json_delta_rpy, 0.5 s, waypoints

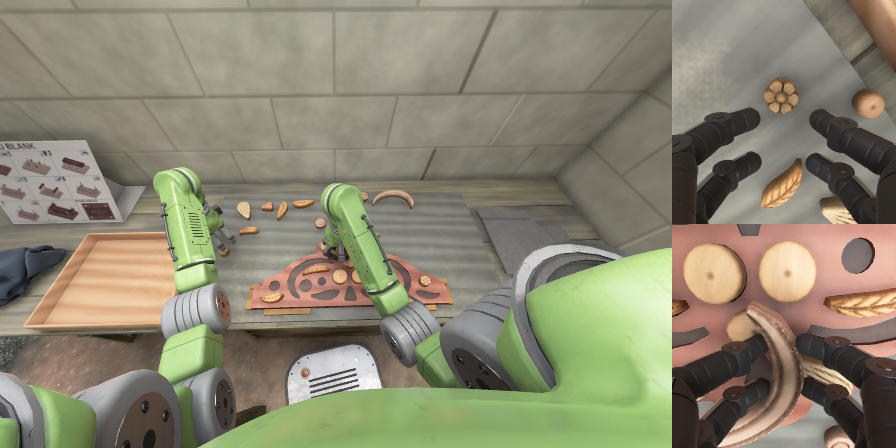R 416 -99 87, 1 -1 -100, 19 98 -1, 17, tips 18 -17 146, 18 16 145, -18 19 146, -18 -18 146. L 552 276 79, -1 0 -100, 81 58 -1, 34, tips 19 25 146, 18 -25 147, -18 -25 147, -18 25 147. Base. Camera 103 -15 727, 55 -12 -83, -21 -98 0

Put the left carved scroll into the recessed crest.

{"right": {"position": {"x": -39.7, "y": 132.6, "z": -4.5}, "rotation": {"roll": 0.4, "pitch": 0.2, "yaw": 3.0}, "grip": 0.02, "thumb": {"thumb_x": 0.1, "thumb_y": 7.1, "thumb_z": -2.4}, "index": {"index_x": 0.0, "index_y": -10.9, "index_z": -3.7}, "middle": {"middle_x": 0.0, "middle_y": -14.6, "middle_z": -5.1}, "ring": {"ring_x": 0.0, "ring_y": 15.8, "ring_z": -6.0}}, "left": {"position": {"x": 57.9, "y": 39.8, "z": -5.6}, "rotation": {"roll": 0.4, "pitch": -0.6, "yaw": 16.4}, "thumb": {"thumb_x": 0.0, "thumb_y": 0.1, "thumb_z": 0.0}, "index": {"index_x": 0.0, "index_y": 0.2, "index_z": -0.1}, "middle": {"middle_x": 0.0, "middle_y": 0.2, "middle_z": -0.1}, "ring": {"ring_x": 0.0, "ring_y": 0.1, "ring_z": -0.1}}}
